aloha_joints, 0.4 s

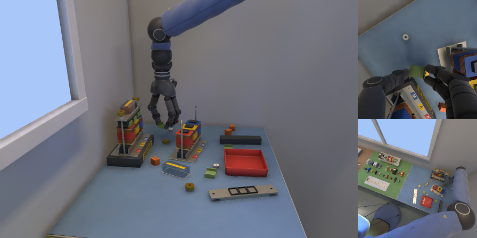R joints 90 50 -125 56 -60 18 -52, 853 -712 931, 1 0 -100, -89 46 -1, 35, tips 0 -29 176, 15 28 178, -15 28 177. Torso joints 893. Base. Camera 562 317 1322, 20 -92 -34, -98 -21 -1
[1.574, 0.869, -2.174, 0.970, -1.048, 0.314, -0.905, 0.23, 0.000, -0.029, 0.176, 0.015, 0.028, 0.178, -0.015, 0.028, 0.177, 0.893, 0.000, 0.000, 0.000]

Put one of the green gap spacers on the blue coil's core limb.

[1.692, 1.029, -2.127, 1.245, -1.156, 0.189, -1.027, 0.13, 0.000, -0.016, 0.172, 0.015, 0.017, 0.175, -0.015, 0.018, 0.175, 0.899, 0.000, 0.000, 0.001]
